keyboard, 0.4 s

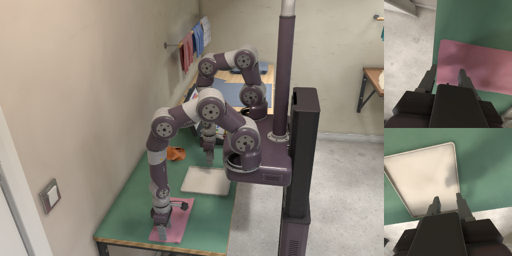R 40 952 1443, 1 100 1, 21 -1 98, 41. L -165 1007 1020, 0 100 3, 22 -3 98, 55. Base. Camera 1040, -3 47 88, 100 6 0

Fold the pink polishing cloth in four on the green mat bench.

L> a1 f18 s5 x5
